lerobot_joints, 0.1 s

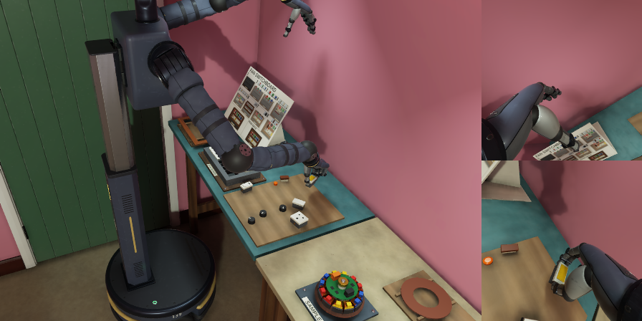R joints 25 50 -40 78 68 -40 -20, 556 -346 884, 1 -1 -100, 88 48 0, 36, tips 15 21 124, 23 73 125, 7 72 126, -10 40 58, -21 40 53. L joints 103 1 -69 68 60 -98 61, 608 -66 1371, 0 0 -100, -100 0 0, 96, tips 15 12 123, 21 -106 124, 4 -106 125, -13 -107 122, -28 -104 102. Torso joints 860. Base. Camera -242 -1384 1853, 35 74 -57, 91 -41 3
{"right_j1.pos": 25.0, "right_j2.pos": 50.1, "right_j3.pos": -40.4, "right_j4.pos": 78.5, "right_j5.pos": 67.8, "right_j6.pos": -40.0, "right_j7.pos": -20.0, "right_grip.pos": 38, "right_thumb_x.pos": 15.3, "right_thumb_y.pos": 21.1, "right_thumb_z.pos": 124.1, "right_index_x.pos": 23.4, "right_index_y.pos": 72.6, "right_index_z.pos": 125.2, "right_middle_x.pos": 6.7, "right_middle_y.pos": 72.5, "right_middle_z.pos": 125.7, "right_ring_x.pos": -9.6, "right_ring_y.pos": 40.0, "right_ring_z.pos": 58.3, "right_little_x.pos": -21.3, "right_little_y.pos": 40.2, "right_little_z.pos": 52.7, "left_j1.pos": 102.8, "left_j2.pos": 0.7, "left_j3.pos": -69.3, "left_j4.pos": 68.2, "left_j5.pos": 59.7, "left_j6.pos": -98.2, "left_j7.pos": 60.7, "left_grip.pos": 100, "left_thumb_x.pos": 15.1, "left_thumb_y.pos": 12.0, "left_thumb_z.pos": 123.1, "left_index_x.pos": 21.1, "left_index_y.pos": -105.7, "left_index_z.pos": 124.2, "left_middle_x.pos": 4.0, "left_middle_y.pos": -106.2, "left_middle_z.pos": 125.3, "left_ring_x.pos": -12.5, "left_ring_y.pos": -106.9, "left_ring_z.pos": 121.5, "left_little_x.pos": -28.1, "left_little_y.pos": -104.4, "left_little_z.pos": 102.2, "t1.pos": 859.6, "forward.pos": 0.0, "left.pos": 0.0, "turn_left.pos": 0.0}

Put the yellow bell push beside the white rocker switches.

{"right_j1.pos": 18.9, "right_j2.pos": 52.5, "right_j3.pos": -39.3, "right_j4.pos": 92.8, "right_j5.pos": 50.9, "right_j6.pos": -40.6, "right_j7.pos": 0.9, "right_grip.pos": 22, "right_thumb_x.pos": 15.3, "right_thumb_y.pos": 36.1, "right_thumb_z.pos": 121.1, "right_index_x.pos": 23.4, "right_index_y.pos": 64.6, "right_index_z.pos": 124.2, "right_middle_x.pos": 5.7, "right_middle_y.pos": 63.5, "right_middle_z.pos": 122.7, "right_ring_x.pos": -9.7, "right_ring_y.pos": 40.8, "right_ring_z.pos": 56.7, "right_little_x.pos": -21.1, "right_little_y.pos": 40.8, "right_little_z.pos": 52.0, "left_j1.pos": 102.8, "left_j2.pos": 0.8, "left_j3.pos": -69.3, "left_j4.pos": 68.3, "left_j5.pos": 59.7, "left_j6.pos": -98.2, "left_j7.pos": 60.8, "left_grip.pos": 100, "left_thumb_x.pos": 15.1, "left_thumb_y.pos": 12.0, "left_thumb_z.pos": 123.1, "left_index_x.pos": 21.1, "left_index_y.pos": -105.7, "left_index_z.pos": 124.2, "left_middle_x.pos": 4.0, "left_middle_y.pos": -106.2, "left_middle_z.pos": 125.3, "left_ring_x.pos": -12.5, "left_ring_y.pos": -106.9, "left_ring_z.pos": 121.5, "left_little_x.pos": -28.1, "left_little_y.pos": -104.4, "left_little_z.pos": 102.2, "t1.pos": 859.5, "forward.pos": 0.0, "left.pos": -0.1, "turn_left.pos": 0.0}
